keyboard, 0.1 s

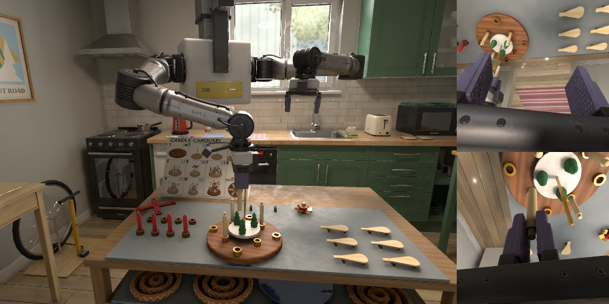R 34 269 732, 0 100 0, -5 0 100, 12. L 260 73 946, -7 99 -8, 90 3 -43, 90. Base. Camera 1360, 0 23 97, 100 1 0

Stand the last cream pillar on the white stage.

R> d14 f17 s2 x5
